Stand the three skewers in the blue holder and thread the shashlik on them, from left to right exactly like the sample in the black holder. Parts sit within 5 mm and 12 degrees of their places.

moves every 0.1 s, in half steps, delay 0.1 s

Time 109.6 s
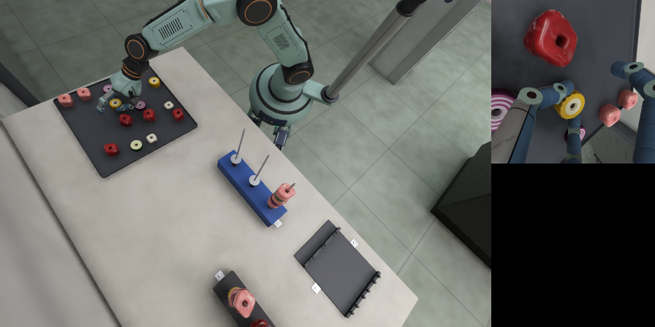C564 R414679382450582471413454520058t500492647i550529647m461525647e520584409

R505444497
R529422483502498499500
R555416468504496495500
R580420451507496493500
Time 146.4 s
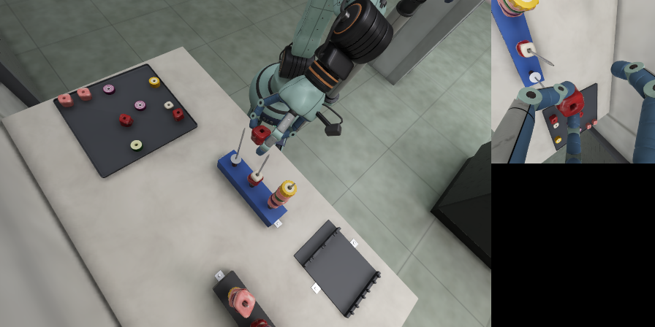C564 R531606317456582464411454505056t500493646i550529647m462523647e571561427

hold
hold
hold
hold
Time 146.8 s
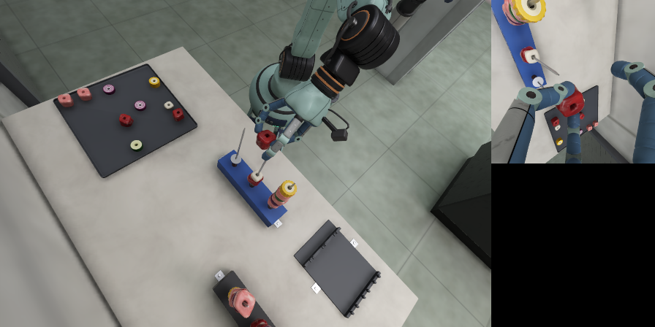C564 R533606315456582463411454505056t500493646i550529647m462523647e570561425

hold
R510504479
R518508459
R516518463
R509528482
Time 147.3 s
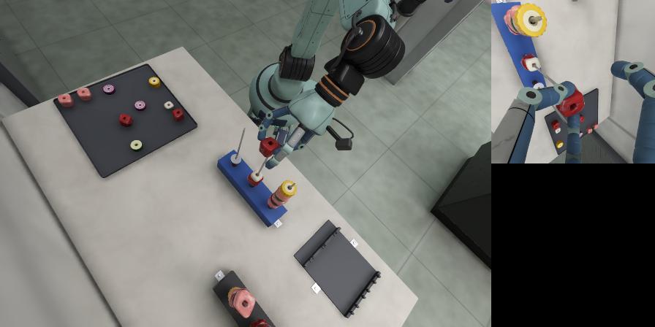C564 R535608310456582463411454504056t500493646i550529647m462523647e570562421

R502542496
R500558500
R500578500
R500594500
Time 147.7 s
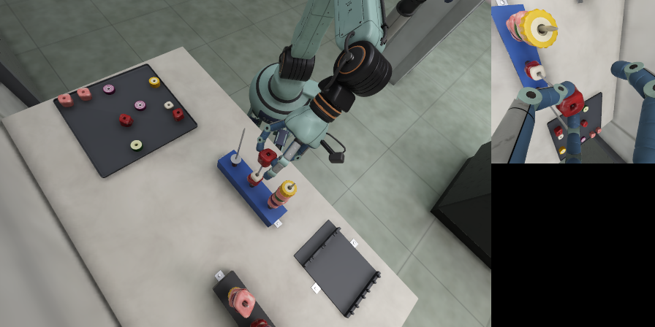C564 R536618309456582463411454505056t500493646i550529647m462523647e570562419

R500596500
R500588500
R498566501
R500544500
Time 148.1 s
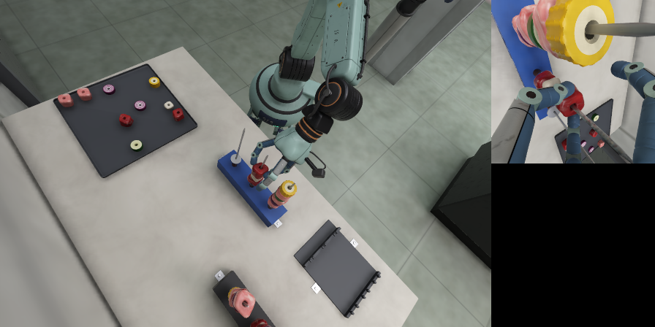C564 R536638309456582463411455504056t500493646i550529647m462523647e569563416

R500520500
hold
hold
hold
Rt500494500m490506500
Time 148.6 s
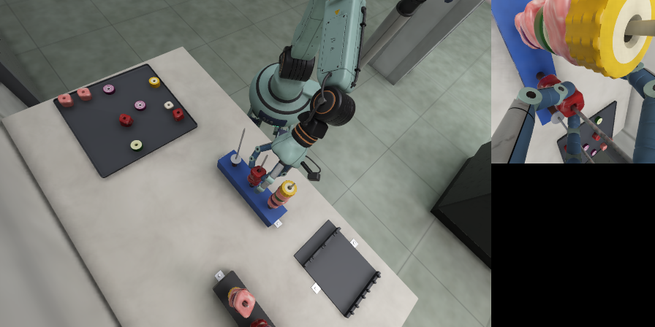C564 R536642309456582463411455504056t500494645i550529647m462523647e569563414

Rt500494499
Rm490506500
Rt500498501m490506499
Rm494502500
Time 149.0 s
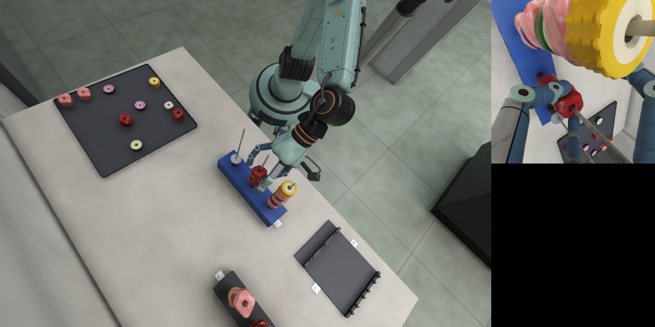C564 R536642309456582463411455504068t500488644i550529647m452529647e569563414

Rt500501502m497500500
Rt500501501m500499500
hold
hold
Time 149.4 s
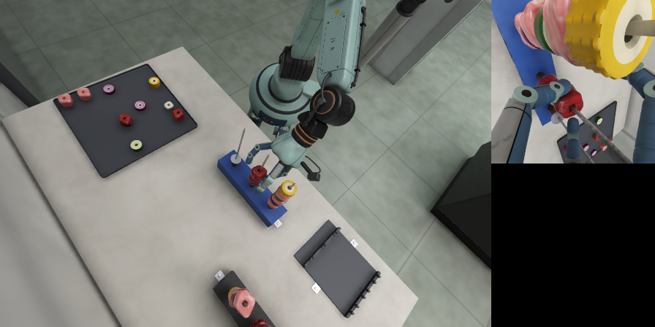C564 R536642309456582463411455504070t500488647i550529647m448530647e569563414

R521492517
R539478534
R546438539
R539404534
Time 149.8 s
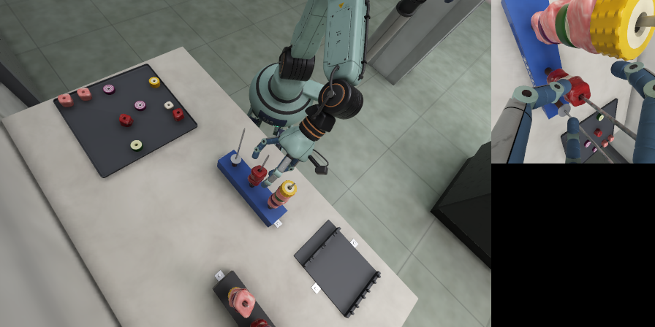C564 R541638313456582463411454504070t500488647i550529647m448530647e569562419

R529382533502500499500
R514378539505500497500
R471404553513498491500
R425434564519496485500
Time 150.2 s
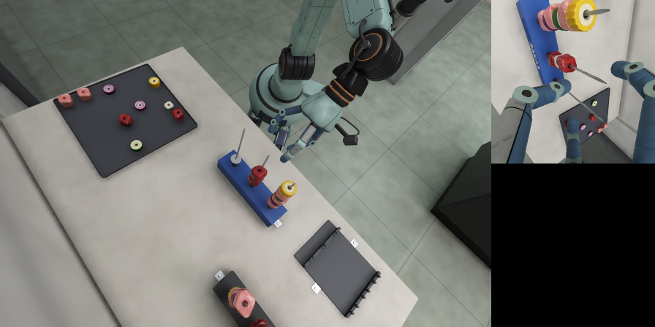C564 R546614322458583464410456503070t500488647i550529647m448530647e569561430

R396462567521494481500
R387480566524494482500
R383488566524494482500
R383494566522494483500
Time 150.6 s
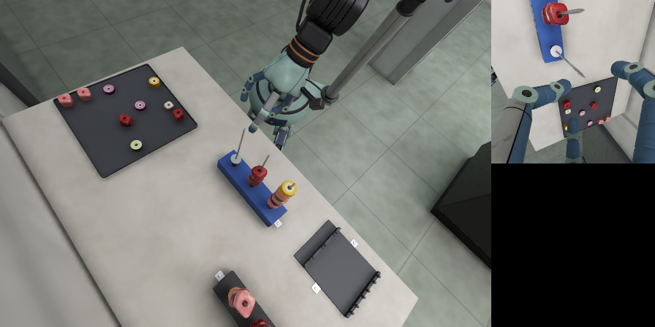C564 R524607337471593478405468493070t500488647i550529647m448530647e575560431

R382506569518496488500
R385520569513496491500
R389538572508496494500
R392552572504496499500
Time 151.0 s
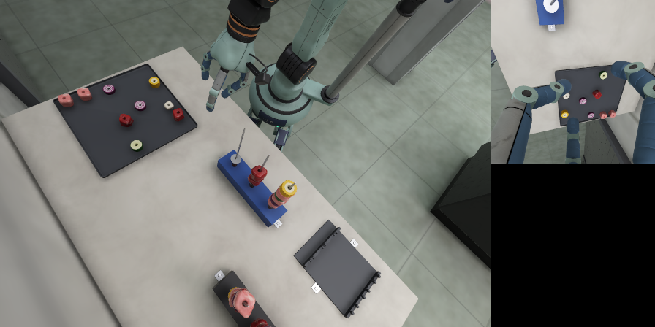C564 R499609352481597487403479486070t500488647i550529647m448530647e574562420

R402568570496496505500
R412580566491496508500
R419588566488498511500
R421594565484498513500
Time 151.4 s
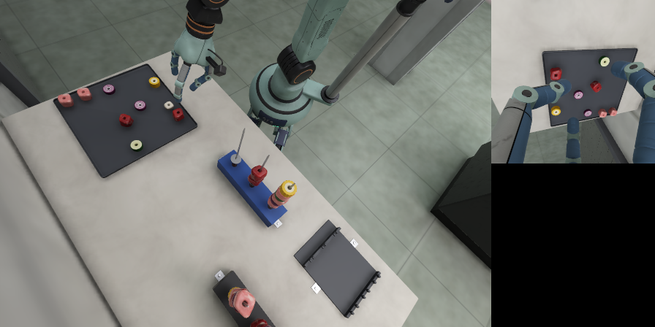C564 R479624366479596483404476483070t500488647i550529647m448530647e570563416

R422598564483498514500
R422600564481496515500
R424598563483496514500
R425598564483498514500
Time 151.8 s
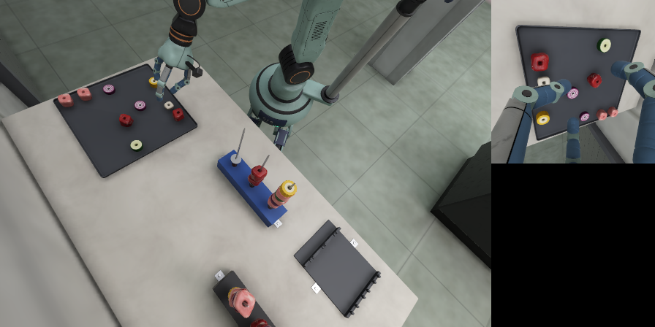C564 R462645379471591469408465485070t500488647i550529647m448530647e564564414

R429592559482498512500
R437582554486498512500
R451566542489500509500
R466546528493500507500
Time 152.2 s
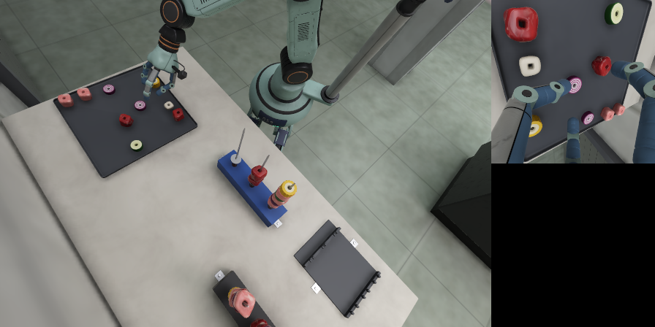C564 R447663391465584458411457487070t500488647i550529647m448530647e547568415

R483522514
R496508505498500501500
hold
hold
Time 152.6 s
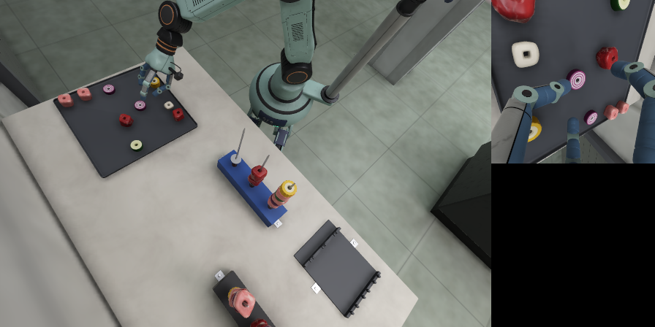C564 R444667394463582456412454489070t500488647i550529647m448530647e541570416

R480508477
R462518458
R460536455
R468548466
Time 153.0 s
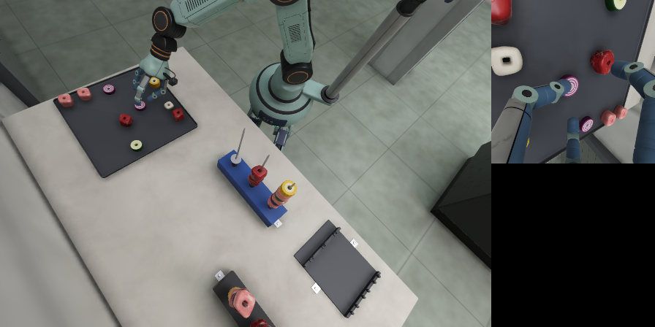C564 R439670388463582456412454489070t500488647i550529647m448530647e537572415

R481548482
R494538494
R500520500
R500506500
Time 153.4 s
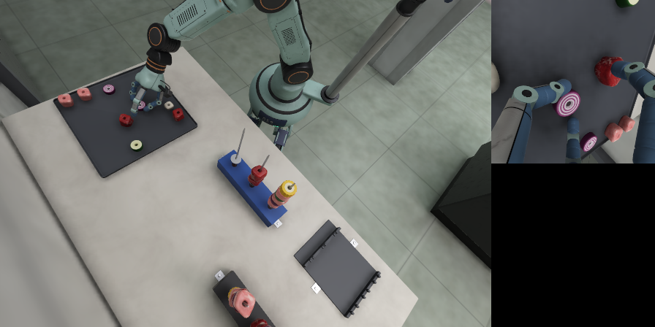C564 R435679385463582456412454489070t500489647i550529647m448530647e529577413

hold
Rt500499501
Rt500503501m508495500
Rt500506500m510494500
Rt500507500m510494500
Rt500503500m510494500
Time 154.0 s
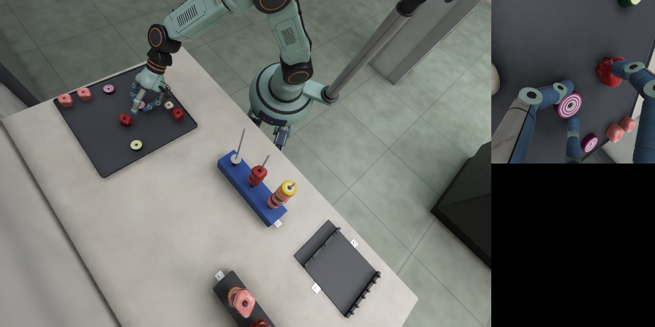C564 R435679385463582456412454489061t500493647i550529647m456526647e529577413

Rt500499499m510494499
Rt500495499m510494499
Rm510493499
Rt500497498m510493499
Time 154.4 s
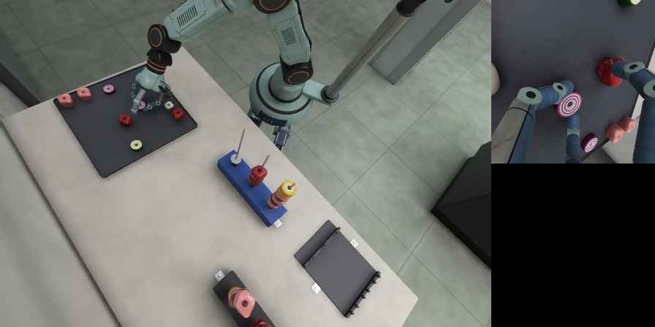C564 R435679385463582456412454489059t500491647i550529647m460523647e529577413

Rt500500498
Rt500503499m509493498
hold
hold
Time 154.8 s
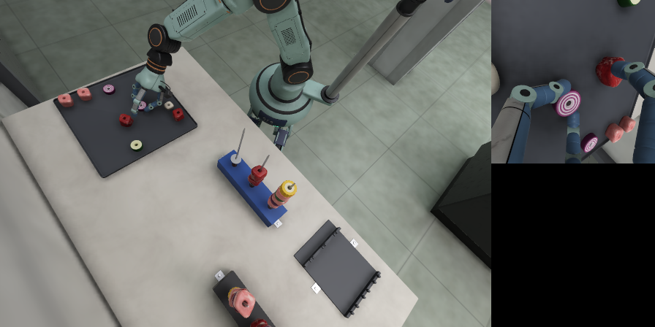C564 R435679385463582456412454489059t500488646i550529647m463522647e529577413

hold
R500476500
R505446497
R522422483502500499500
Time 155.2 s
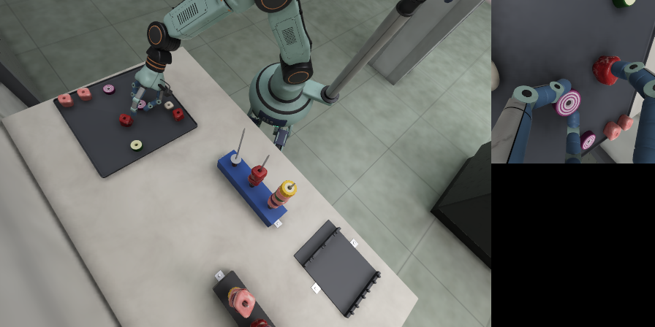C564 R435676385463582456412454489059t500488647i550529647m463522647e530576413

R543412464505500497500
R564414448507500496500
R579424438507502496500
R584428432507502496500
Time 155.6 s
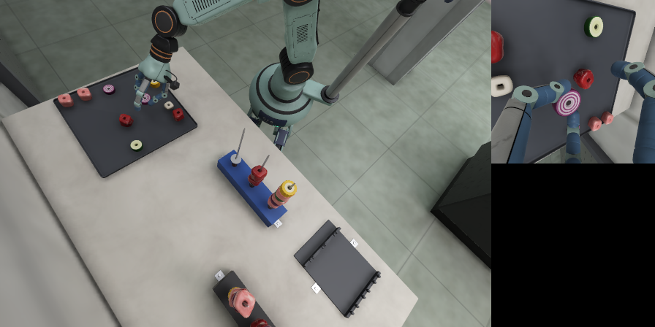C564 R446658376465584459411456488059t500488647i550529647m463522647e544569412

R586428431508500494500
R585430433508500494500
R585430433508500494500
R584430432507500496500
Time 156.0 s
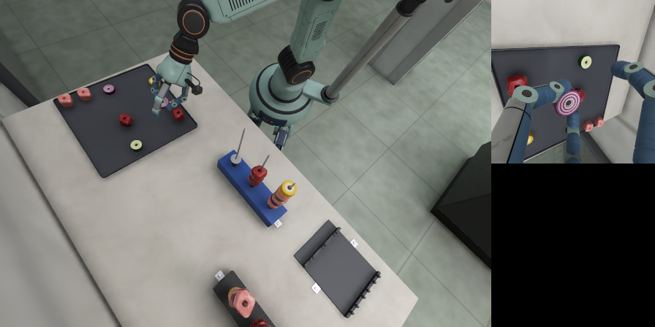C564 R465642362466587464410459486059t500488647i550529647m463522647e563564413

R583428433507502496500
R583430433507502493500
R584430432507500493500
R584430432507500496500
